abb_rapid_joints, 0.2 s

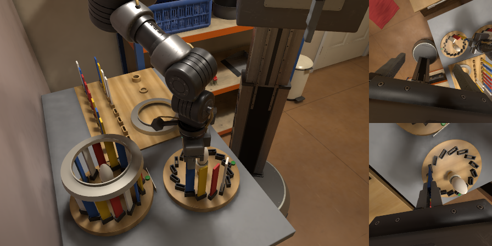R joints 86 35 -111 99 -68 -7 51, 501 -267 189, 0 0 -100, -98 -22 0, 5. L joints 148 -6 -130 99 -33 50 -160, 457 -1 546, 0 0 -100, 0 -100 0, 110. Torso joints 934. Base. Camera 954 -221 759, -72 -10 -68, -14 99 0
T_ROB_R: MoveAbsJ [86.0,35.0,-110.6,99.2,-67.9,-6.9,50.8], vmax, fine, tool0;
T_ROB_R: g_MoveTo 5.0;
T_ROB_L: MoveAbsJ [147.9,-6.2,-130.4,98.9,-32.7,50.2,-159.6], vmax, fine, tool0;
T_ROB_L: g_MoveTo 110.0;
Set_torso [934.0];
Set_base [0.0,0.0,0.0];

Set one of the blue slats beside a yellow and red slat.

T_ROB_R: MoveAbsJ [86.6,34.5,-112.5,99.0,-66.4,-6.6,50.9], vmax, fine, tool0;
T_ROB_R: g_MoveTo 0.0;
T_ROB_L: MoveAbsJ [148.1,-6.1,-130.5,98.8,-32.7,50.4,-159.7], vmax, fine, tool0;
Set_torso [932.5];
